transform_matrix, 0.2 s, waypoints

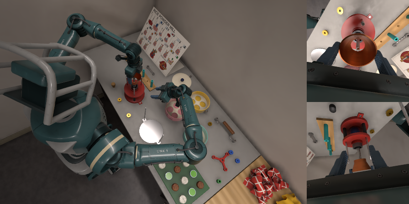R 448 -105 187, -19 68 -71, -96 -27 0, 52. L 422 46 221, -1 0 -100, 96 26 -1, 83. Base. Camera 54 -354 1020, 37 23 -90, 68 -73 9
right matrix: 0.190 -0.964 -0.186 0.448 -0.683 -0.266 0.681 -0.105 -0.705 -0.002 -0.709 0.187; gripper: 0.052
left matrix: -0.263 0.965 -0.006 0.422 0.965 0.263 -0.005 0.046 -0.003 -0.007 -1.000 0.221; gripper: 0.083
base: 0.000 0.000 0.000

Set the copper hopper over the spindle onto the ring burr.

right matrix: 0.190 -0.964 -0.186 0.448 -0.683 -0.266 0.680 -0.105 -0.705 -0.002 -0.709 0.187
left matrix: -0.263 0.965 -0.006 0.422 0.965 0.263 -0.006 0.046 -0.004 -0.007 -1.000 0.200; gripper: 0.073
